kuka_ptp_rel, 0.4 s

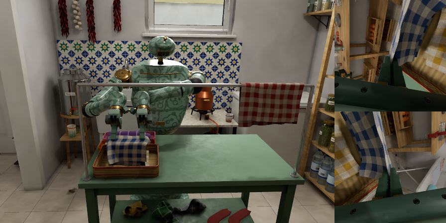R joints 61 37 -45 107 59 -100 -13, 633 -219 163, 74 -1 -67, 67 1 74, 3. L joints 104 -7 -103 71 75 -86 24, 632 -91 166, 75 0 -67, -67 0 -75, 3. Torso joints 299. Base. Camera 1602 -26 596, -95 5 -30, 4 100 2

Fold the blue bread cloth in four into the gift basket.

R: PTP_REL {A1 -0.66, A2 0.36, A3 -0.14, A4 0.11, A5 -1.38, A6 1.87, A7 -0.79}
R: GRIP(3.6)
L: PTP_REL {A1 -0.29, A2 -0.32, A3 -0.53, A4 -0.07, A5 -1.16, A6 0.04, A7 1.05}
L: GRIP(3.7)
